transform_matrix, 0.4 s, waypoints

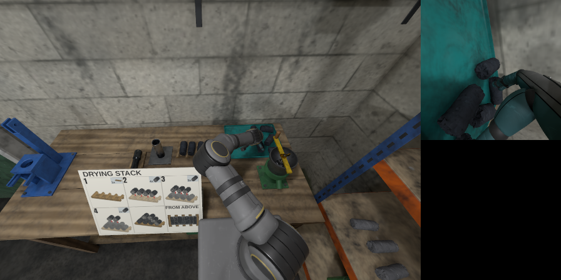R 581 -152 63, -1 -58 -82, 100 -1 0, 81, tips 13 -18 99, 18 93 103, 4 97 101. Base. Head -3 50. Camera 17 155 762, 64 -3 -77, -5 -100 0
matrix: 0.005 1.000 -0.006 0.581 0.815 -0.008 -0.579 -0.152 -0.579 -0.002 -0.815 0.063; gripper: 0.081; thumb: 0.013 -0.018 0.099; index: 0.018 0.093 0.103; middle: 0.004 0.097 0.101
base: 0.000 0.000 0.000
head: -0.051 0.872

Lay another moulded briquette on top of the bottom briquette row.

matrix: 0.006 1.000 -0.005 0.582 0.807 -0.008 -0.591 -0.152 -0.591 -0.001 -0.807 0.026; index: 0.018 0.097 0.100
head: -0.050 0.871
